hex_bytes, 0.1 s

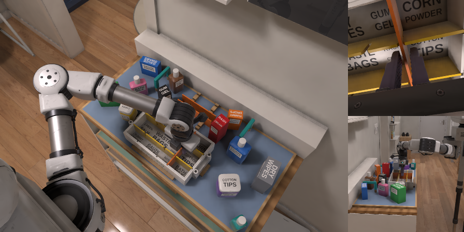R 6 845 364, 0 100 0, 77 0 -64, 15. Base. Camera 908, -2 86 51, 100 3 0

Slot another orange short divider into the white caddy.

800801778800800800D45800800800
